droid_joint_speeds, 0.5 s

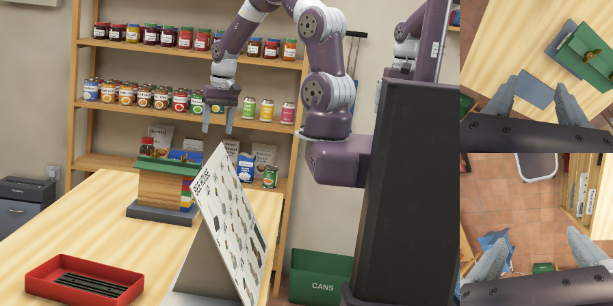R joints -24 -3 23 108 0 52 25, 345 -59 357, 0 0 -100, 0 100 0, 94. L joints 42 17 29 95 -1 39 -25, 344 447 252, 0 1 -100, -28 96 1, 60. Torso joints 893. Base. Camera -1407 432 611, 97 -2 -24, 1 -99 10

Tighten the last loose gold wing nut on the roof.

[0.00, 0.00, 0.00, 0.00, 0.00, 0.00, 0.00, 0.00, -0.18, 0.00, -0.02, -0.02, 0.01, 0.05, 0.81, 0.36, 0.000, 0.000, 0.000, 0.000]
